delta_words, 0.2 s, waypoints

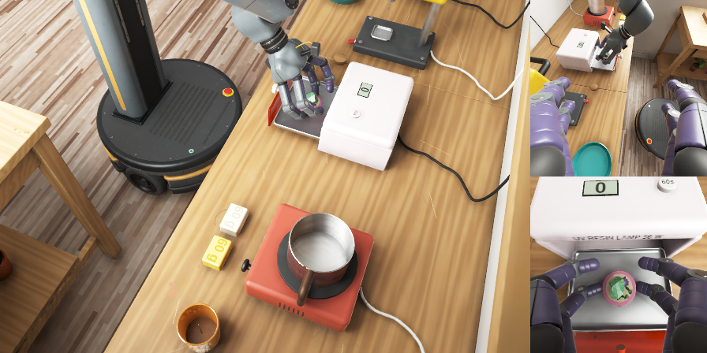R 136 803 736, 58 78 -24, -38 0 -92, 57, tips 22 -37 163, 22 39 164, -22 36 165, -22 -35 165. L 134 560 1097, -20 65 -73, -97 -3 25, 151, tips 22 88 176, 22 -88 176, -22 -88 176, -22 88 176. Camera 839, 1 84 54, 100 -1 0

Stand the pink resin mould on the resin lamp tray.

R left 2 up 4 away 1 tipaway 0 open 6t500496506i500502505m500500507r500499507 L right 0
